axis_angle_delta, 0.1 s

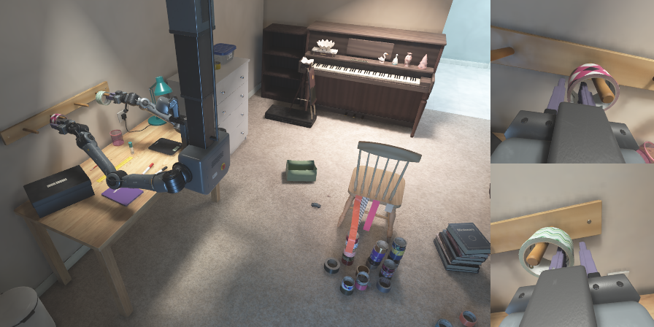R 869 -191 1105, 100 1 -6, 1 -100 0, 28. L 864 249 1106, 100 1 -7, 1 -100 0, 28. Base. Camera -901 1306 2077, 35 -73 -59, -90 -44 0

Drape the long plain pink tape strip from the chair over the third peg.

right position: -3.3 -0.1 0.1; rotation: -0.58 0.78 -0.23 0.1
left position: -3.3 -0.1 0.1
base: 0.0 0.0 0.0
